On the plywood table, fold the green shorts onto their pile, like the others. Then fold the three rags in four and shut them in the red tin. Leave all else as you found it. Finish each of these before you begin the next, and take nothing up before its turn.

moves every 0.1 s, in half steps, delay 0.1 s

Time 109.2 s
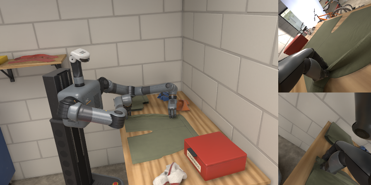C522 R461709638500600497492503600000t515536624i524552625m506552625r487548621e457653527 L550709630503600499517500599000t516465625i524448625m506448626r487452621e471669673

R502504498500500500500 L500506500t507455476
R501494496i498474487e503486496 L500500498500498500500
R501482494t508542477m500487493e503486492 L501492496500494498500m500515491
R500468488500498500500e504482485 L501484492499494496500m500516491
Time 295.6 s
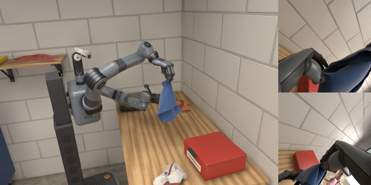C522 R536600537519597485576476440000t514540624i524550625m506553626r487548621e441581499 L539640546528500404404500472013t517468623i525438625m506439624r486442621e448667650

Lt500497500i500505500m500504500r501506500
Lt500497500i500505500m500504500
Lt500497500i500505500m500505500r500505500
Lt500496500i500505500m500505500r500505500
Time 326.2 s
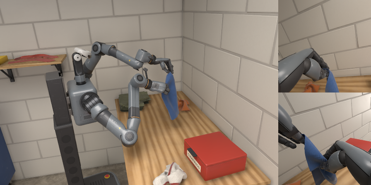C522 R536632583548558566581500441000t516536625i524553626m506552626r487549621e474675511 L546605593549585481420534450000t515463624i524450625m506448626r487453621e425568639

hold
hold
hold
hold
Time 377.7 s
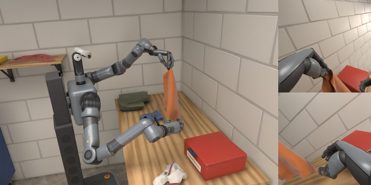C522 R539661524514526595599500486030t517524623i526570625m506570624r485570621e425685489 L539590569528586457409538516000t514459624i523455623m506447626r487452621e454610650

hold
hold
R500500516498504500500t500503500i500497499m500497500r500497500 L504502512498490500500e496490515
R502500530496508501500t500507499i500495499m500498500 L507504523496480501500
R501498538496510503500t500501500i500498500r500498500 L508504533494478501500
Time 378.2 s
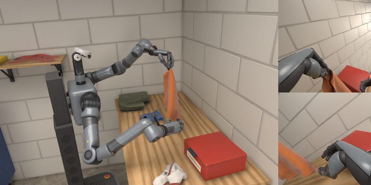C522 R539661526516527595599500484027t517525623i525568625m506569624r485569621e424685489 L540590570530585458408538511000t514459624i523455623m506447626r487452621e453609653

R501498538496512503500t500506499i500497500m500499500 L508506531494478501500
R503498536494512501500t501514496i499492498m500495499 L510506529494478501500
R503498534494510501500t500502500i500498500m500499500 L510506527496478499500
R503500534496510501500t500494501i500503500 L510506529496478501500
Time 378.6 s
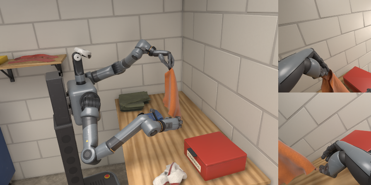C522 R540661534523531592597500476012t518535621i525562623m506566624r486567621e423685489 L542591577537584459408538494000t514458624i523455623m506447626r487452621e454611656

R503500536496510501500 L510504529494478501500
R503498536494510503500 L510504529494478501500
R503498536494510503500 L510506529496476499500
R501498536496510501500 L510506529496476499500
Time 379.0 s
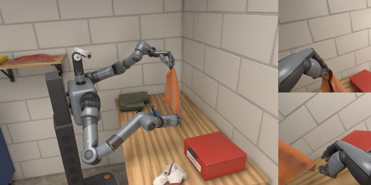C522 R541660541529535589595501468024t517527623i525567624m506567624r486567621e424686490 L545592583543582463410537478000t514458624i523455623m506447626r487452621e454611657

R501500536496510501500 L510506527494478501500
R503500536494512503500 L510504527494478501500
R503498538494510501500 L510506529494478501500
R503500536496510501500 L510506529494478501500e498494502
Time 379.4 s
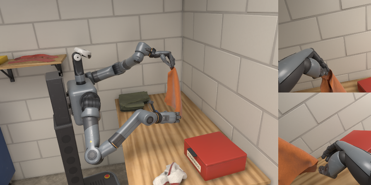C522 R542660549536539585592501461024t517526623i525567624m506567624r486567621e428689494 L547593589549580467415536461000t514458624i523455623m506447626r487452621e454612657

R501498536496510501500 L510506527496478499500
R497496539496512501500 L507502523496478497500
R493494539498514500500 L502504518495478495500
R491492540500514500500 L500504518497478494500
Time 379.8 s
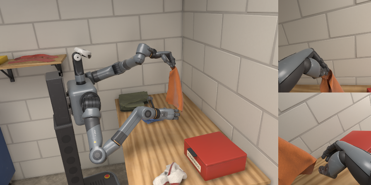C522 R542660557543541581588500453024t517526623i525567624m506567624r486567621e431693500 L550594595555578472423535446000t514458624i523455623m506447626r487452621e454612657

R491492540500514500500 L502506518497478494500
R491492540500514500500e522514527 L502504518497478494500
R491492540500514500500 L502504518497478492500
R491492540500512500500 L502504516497478492500
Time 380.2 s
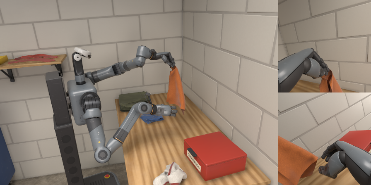C522 R540658565551541575583500444024t517526623i525567624m506567624r486567621e436697506 L550595599563575480435537434000t514458624i523455623m506447626r487452621e454612656

R491492540500512500500 L502506516495478495500e499490492
R493494539500514500500 L502504518495478495500e497488494
R493494537500512500500 L502504518497480494500e499494492
R495494525500508500500 L501504510499488496500
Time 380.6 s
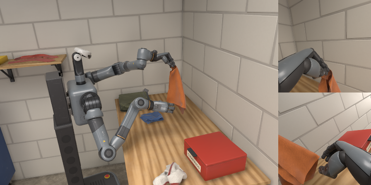C522 R539657573559541570577499436024t517526623i525567624m506567624r486567621e442699513 L551596603569571489449538423000t514458624i523455623m506447626r487452621e454611654

hold
hold
hold
hold
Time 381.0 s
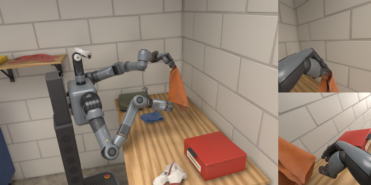C522 R539656575561541568575500434024t517526623i525567624m506567624r486567621e443699514 L551597604570570491452538421000t514458624i523455623m506447626r487452621e454611654

hold
hold
R498500500
hold
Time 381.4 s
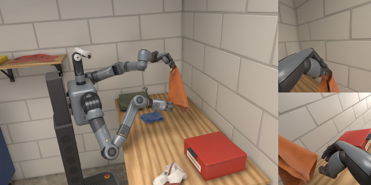C522 R539656575560541568575499434024t517526623i525567624m506567624r486567621e443699514 L551597604570570491452538421000t514458624i523455623m506447626r487452621e454611654

hold
hold
hold
hold
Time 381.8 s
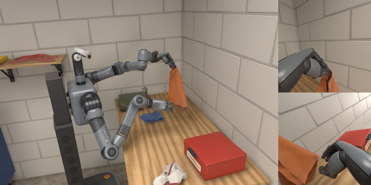C522 R539656575560541568575499434024t517526623i525567624m506567624r486567621e443699514 L551597604570570491452538421000t514458624i523455623m506447626r487452621e454611654

hold
hold
hold
hold
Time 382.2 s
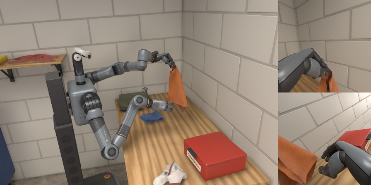C522 R539656575560541568575499434024t517526623i525567624m506567624r486567621e443699514 L551597604570570491452538421000t514458624i523455623m506447626r487452621e454611654

hold
hold
hold
hold
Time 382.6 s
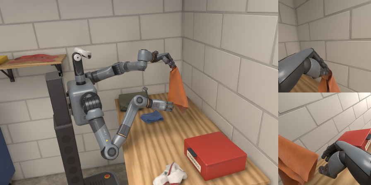C522 R539656575560541568575499434024t517526623i525567624m506567624r486567621e443699514 L551597604570570491452538421000t514458624i523455623m506447626r487452621e454611654

hold
hold
hold
hold
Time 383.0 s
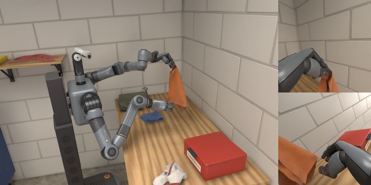C522 R539656575560541568575499434024t517526623i525567624m506567624r486567621e443699514 L551597604570570491452538421000t514458624i523455623m506447626r487452621e454611654

hold
hold
hold
hold
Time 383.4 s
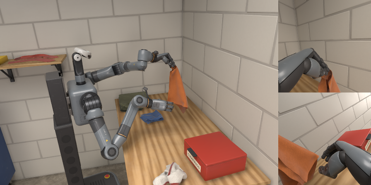C522 R539656575560541568575499434024t517526623i525567624m506567624r486567621e443699514 L551597604570570491452538421000t514458624i523455623m506447626r487452621e454611654

hold
hold
hold
hold
